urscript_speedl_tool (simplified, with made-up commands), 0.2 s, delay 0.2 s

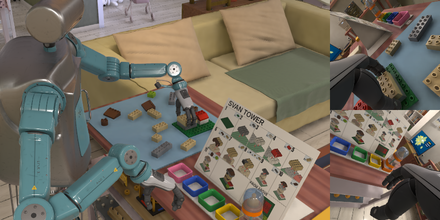R -3 904 998, 0 100 0, 100 0 8, 57, tips 15 10 124, 21 83 125, 4 83 125. L 90 1004 1647, 1 100 1, -55 0 84, 64, tips 16 -5 124, 21 -84 125, 4 -84 125. Base. Camera 1852, 0 50 87, 100 -1 0

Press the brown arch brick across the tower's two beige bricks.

right: speedl(in_tool([0.000, 0.000, 0.000, 0.00, 0.00, 0.00]), a=5)
right: rq_move(103)
right: set_thumb([0.000, 0.000, 0.000])
right: set_index([0.000, 0.000, 0.000])
right: set_middle([0.000, 0.000, 0.000])
left: speedl(in_tool([-0.007, 0.005, -0.063, 0.00, 0.00, -0.02]), a=5)
left: rq_move(10)
left: set_thumb([0.000, 0.008, 0.000])
left: set_index([0.000, -0.018, 0.001])
left: set_middle([0.000, -0.012, 0.000])
set_base([0.000, 0.000, 0.00])
